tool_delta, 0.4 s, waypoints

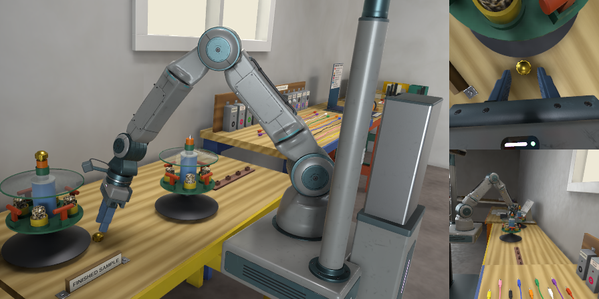R -296 518 930, -30 94 -15, -44 0 90, 42. Base. Camera 570, 2 29 96, 100 -7 0

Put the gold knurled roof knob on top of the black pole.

R500500535500500500500 B500500500
